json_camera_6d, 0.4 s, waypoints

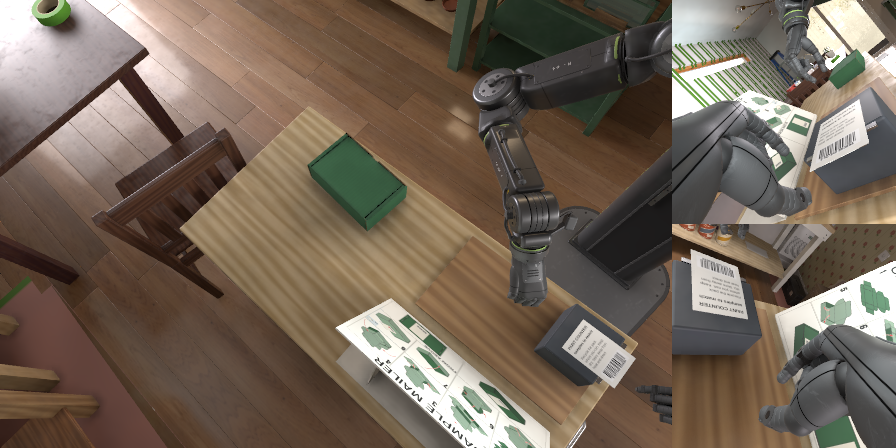R 375 134 909, 11 38 92, 7 92 -38, 15, tips 13 20 105, 13 58 106, 6 37 62, -8 34 56, -18 33 50. L 576 313 838, -42 13 90, 82 49 31, 22, tips 13 -14 105, 13 -63 106, 5 -36 62, -8 -34 56, -18 -33 50. Base. Camera 1071, -11 -38 -92
{"right": {"position": [0.375, 0.134, 0.909], "rotation": [0.992, -0.108, -0.072, 0.072, 0.920, -0.384], "gripper": 0.015, "thumb": [0.013, 0.020, 0.105], "index": [0.013, 0.058, 0.106], "middle": [0.006, 0.037, 0.062], "ring": [-0.008, 0.034, 0.056], "little": [-0.018, 0.033, 0.050]}, "left": {"position": [0.576, 0.313, 0.838], "rotation": [0.396, -0.864, 0.310, 0.817, 0.486, 0.310], "gripper": 0.022, "thumb": [0.013, -0.014, 0.105], "index": [0.013, -0.063, 0.106], "middle": [0.005, -0.036, 0.062], "ring": [-0.008, -0.034, 0.056], "little": [-0.018, -0.033, 0.050]}, "base": [0.000, 0.000, 0.000]}

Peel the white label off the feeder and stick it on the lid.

{"right": {"position": [0.375, 0.134, 0.909], "rotation": [0.992, -0.107, -0.071, 0.072, 0.921, -0.384], "gripper": 0.015, "thumb": [0.013, 0.020, 0.105], "index": [0.012, 0.058, 0.106], "middle": [0.006, 0.037, 0.063], "ring": [-0.009, 0.034, 0.055], "little": [-0.018, 0.033, 0.050]}, "left": {"position": [0.585, 0.310, 0.854], "rotation": [0.519, -0.808, 0.279, 0.685, 0.588, 0.430], "gripper": 0.020, "thumb": [0.013, -0.016, 0.105], "index": [0.013, -0.063, 0.105], "middle": [0.005, -0.036, 0.062], "ring": [-0.009, -0.034, 0.055], "little": [-0.018, -0.033, 0.050]}, "base": [0.000, 0.000, 0.000]}
